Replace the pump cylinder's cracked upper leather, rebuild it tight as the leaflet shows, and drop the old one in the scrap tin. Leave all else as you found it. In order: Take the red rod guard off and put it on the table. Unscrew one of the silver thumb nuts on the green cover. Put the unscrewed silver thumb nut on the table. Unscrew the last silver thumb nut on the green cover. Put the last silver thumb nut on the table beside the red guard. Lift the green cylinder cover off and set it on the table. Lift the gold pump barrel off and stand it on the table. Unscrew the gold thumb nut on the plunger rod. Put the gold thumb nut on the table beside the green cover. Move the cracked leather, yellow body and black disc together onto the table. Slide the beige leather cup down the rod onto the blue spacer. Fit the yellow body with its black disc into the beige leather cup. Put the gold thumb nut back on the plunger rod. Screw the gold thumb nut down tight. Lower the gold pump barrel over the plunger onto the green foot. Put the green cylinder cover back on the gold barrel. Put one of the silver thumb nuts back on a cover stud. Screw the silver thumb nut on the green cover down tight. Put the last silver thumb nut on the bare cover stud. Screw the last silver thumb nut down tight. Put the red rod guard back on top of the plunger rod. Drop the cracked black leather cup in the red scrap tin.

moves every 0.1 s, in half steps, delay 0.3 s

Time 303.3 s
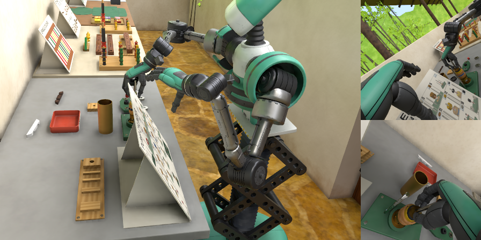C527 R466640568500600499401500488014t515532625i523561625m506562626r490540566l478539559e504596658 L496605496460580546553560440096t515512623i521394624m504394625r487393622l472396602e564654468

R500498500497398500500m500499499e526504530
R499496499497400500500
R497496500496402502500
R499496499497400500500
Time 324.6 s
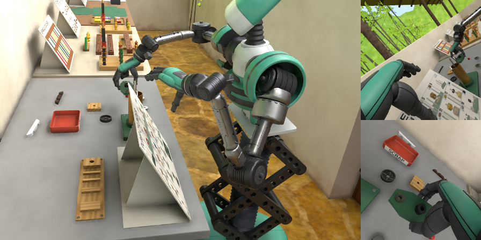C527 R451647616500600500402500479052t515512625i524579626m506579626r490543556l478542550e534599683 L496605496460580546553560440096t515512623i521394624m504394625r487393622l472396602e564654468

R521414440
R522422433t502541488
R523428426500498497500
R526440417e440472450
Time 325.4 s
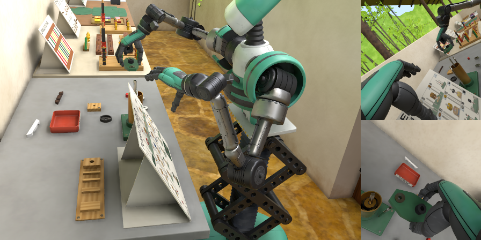C527 R459614589502600500402502479052t515512625i524579626m506579626r490543556l478542550e513592668 L496605496461580546553560440096t515512623i521394624m504394625r487393622l472396602e564654468

R518522446
R512530470
R505528491
R503514500
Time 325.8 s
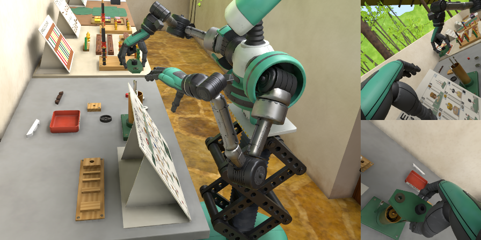C527 R465613571504600500402504479052t515512625i524579626m506579626r490543556l478542550e503590657 L496605496461580546553560440096t515512623i521394624m504394625r487393622l472396602e564654468

R501502501
hold
hold
R501498499500502500500
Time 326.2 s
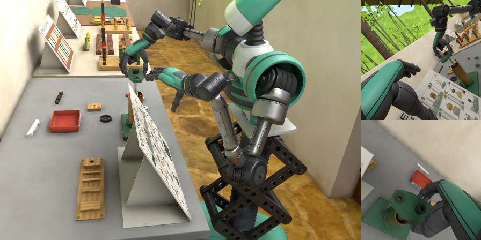C527 R466618569504600500402503479052t514512625i524579626m506579626r490543556l478542550e503592656 L496605496461580546553560440096t515512623i521394624m504394625r487393622l472396602e564654468

R503500500500504500500
R503508500
R501516501
R500520500
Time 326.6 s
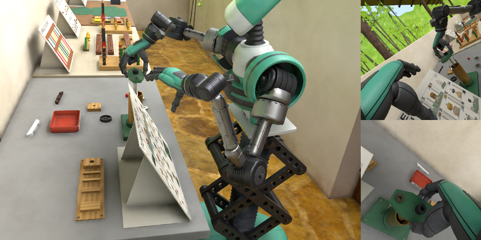C527 R466619569504600500402503480052t514512625i524579626m506579626r490543556l478542550e503592656 L496605496460580546553560440096t515512623i521394624m504394625r487393622l472396602e564654468

R500518500e503504506
R501518499e503504508
R503520500e503504506
R501520501
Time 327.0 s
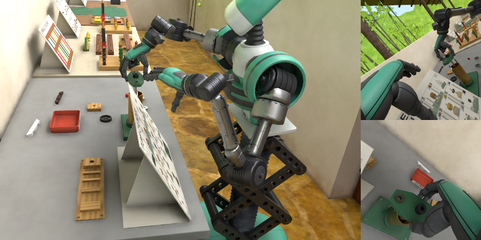C527 R466624569504600500402503480052t514512625i524579626m506579626r490543556l478542550e503594657 L496605496461580546553560440096t515512623i521394624m504394625r487393622l472396602e564654468

R500518500
R503520500
R503518500
R501518499
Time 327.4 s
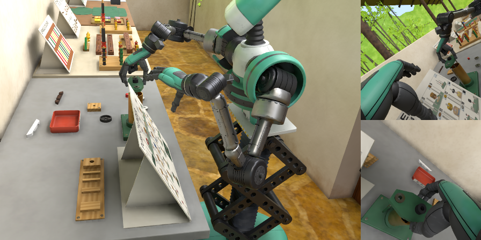C527 R466629569504600500402504480052t514512625i524579626m506579626r490543556l478542550e504596658 L496605496460580546553560440096t515512623i521394624m504394625r487393622l472396602e564654468

R501520499
R501520501
R501518501
hold
